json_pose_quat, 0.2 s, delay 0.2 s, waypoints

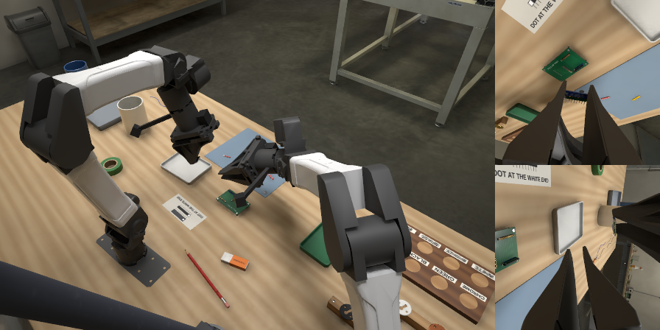R 305 217 112, -11 90 -41, -20 39 90, 12. L 289 305 133, 14 -30 -94, 89 45 -1, 22. Camera -119 -214 700, 56 47 -68, 62 -78 -3
{"right": {"position": [0.305, 0.217, 0.112], "rotation": [0.007, -0.116, 0.832, 0.542], "gripper": 0.012}, "left": {"position": [0.289, 0.305, 0.133], "rotation": [0.140, 0.516, 0.840, -0.094], "gripper": 0.022}}

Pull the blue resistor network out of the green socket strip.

{"right": {"position": [0.287, 0.230, 0.109], "rotation": [-0.008, -0.130, 0.826, 0.548]}, "left": {"position": [0.275, 0.306, 0.090], "rotation": [0.168, 0.564, 0.804, -0.088], "gripper": 0.019}}
